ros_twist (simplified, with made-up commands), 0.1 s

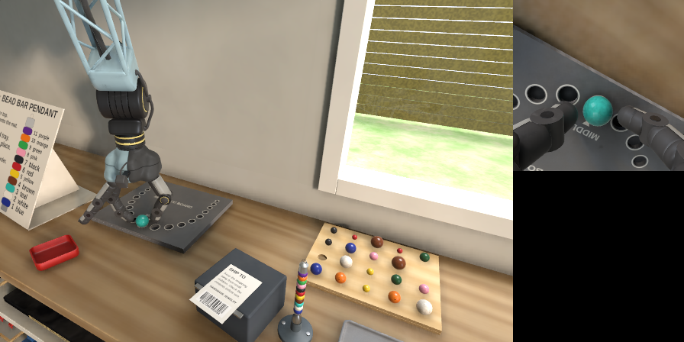R 696 239 46, 0 1 -100, -53 85 1, 37, tips 0 -32 176, 30 117 164, 0 29 178, -30 117 164. Camera 277 -290 480, 79 42 -44, 48 -88 3

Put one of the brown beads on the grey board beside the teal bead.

twist: {linear: {x: 0.011, y: -0.031, z: 0.095}, angular: {x: 0.00, y: 0.00, z: 0.00}}
gripper: {position: 0.053}
thumb: {thumb_x: 0.000, thumb_y: -0.009, thumb_z: 0.000}
index: {index_x: 0.000, index_y: 0.000, index_z: 0.000}
middle: {middle_x: 0.000, middle_y: 0.014, middle_z: 0.000}
ring: {ring_x: 0.000, ring_y: 0.000, ring_z: 0.000}
